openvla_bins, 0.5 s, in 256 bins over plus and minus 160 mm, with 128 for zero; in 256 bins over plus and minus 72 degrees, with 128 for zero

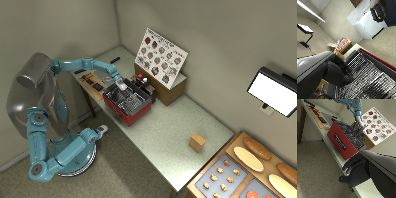R -289 244 1288, 1 62 78, 47 -69 54, 18, tips 16 30 125, 22 63 125, 4 63 125. L -174 -20 1490, 22 75 62, -66 -36 67, 12, tips 15 -33 124, 21 -60 125, 4 -60 125. Base. Camera 2139, -1 -62 -78

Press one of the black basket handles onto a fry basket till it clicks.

128 128 128 128 128 128 47 128 128 128 128 128 128 128 128 128 128 126 125 128 128 128 31 128 128 128 128 128 128 128 128 128 128 128 128
